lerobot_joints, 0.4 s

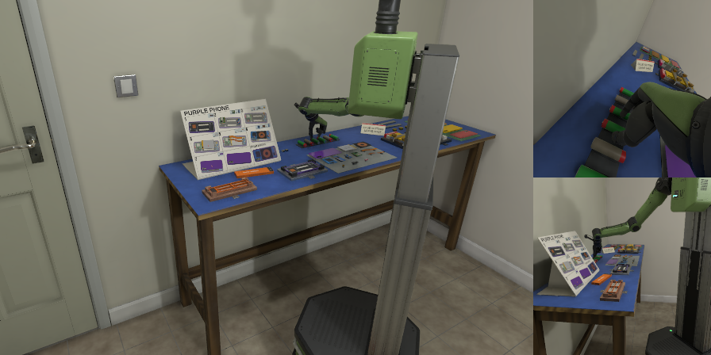R joints 14 41 61 -86 117, 394 -618 46, 15 -14 -98, -61 -79 2, 19, tips 15 24 124, 15 71 126, 6 44 74, -10 40 66. Torso joints 816. Base. Camera -70 1253 722, 33 -84 -44, -93 -37 1
{"j1.pos": 13.9, "j2.pos": 40.7, "j3.pos": 60.8, "j4.pos": -85.8, "j5.pos": 117.3, "grip.pos": 20, "thumb_x.pos": 14.8, "thumb_y.pos": 23.6, "thumb_z.pos": 124.4, "index_x.pos": 15.3, "index_y.pos": 71.5, "index_z.pos": 125.9, "middle_x.pos": 6.3, "middle_y.pos": 43.9, "middle_z.pos": 74.3, "ring_x.pos": -9.8, "ring_y.pos": 40.2, "ring_z.pos": 66.2, "t1.pos": 815.5, "forward.pos": 0.0, "left.pos": 0.0, "turn_left.pos": 0.0}

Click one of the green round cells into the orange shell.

{"j1.pos": 14.3, "j2.pos": 40.5, "j3.pos": 59.6, "j4.pos": -84.7, "j5.pos": 117.3, "grip.pos": 20, "thumb_x.pos": 14.7, "thumb_y.pos": 23.7, "thumb_z.pos": 124.4, "index_x.pos": 14.4, "index_y.pos": 71.5, "index_z.pos": 125.4, "middle_x.pos": 6.3, "middle_y.pos": 43.8, "middle_z.pos": 74.4, "ring_x.pos": -9.7, "ring_y.pos": 40.2, "ring_z.pos": 66.3, "t1.pos": 815.5, "forward.pos": 0.0, "left.pos": 0.0, "turn_left.pos": 0.0}
